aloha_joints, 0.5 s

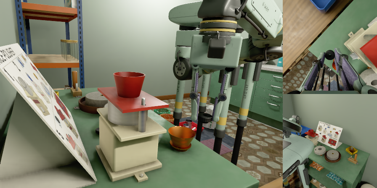R joints -86 109 78 80 73 105 -33, 629 377 1006, 0 0 -100, 56 -83 0, 28. Torso joints 607. Base. Camera 965 590 1135, -60 -76 -26, -79 61 5
[-1.500, 1.902, 1.357, 1.399, 1.272, 1.826, -0.573, 0.23, 0.607, 0.000, 0.000, 0.000]

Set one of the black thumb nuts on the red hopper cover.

[-1.261, 2.034, 1.432, 1.168, 1.180, 1.866, -1.244, 0.15, 0.607, 0.000, 0.000, 0.000]
